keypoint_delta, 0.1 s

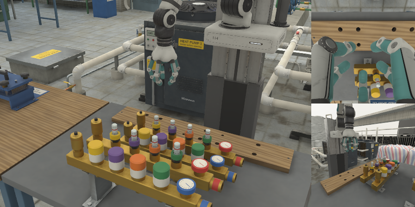R 35 494 1191, 0 100 -1, 13 -1 -99, 53, tips 0 -34 146, 33 -11 147, 20 28 146, -20 28 147, -33 -11 147. Base. Camera 712, 0 45 89, 100 0 0

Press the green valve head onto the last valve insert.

done
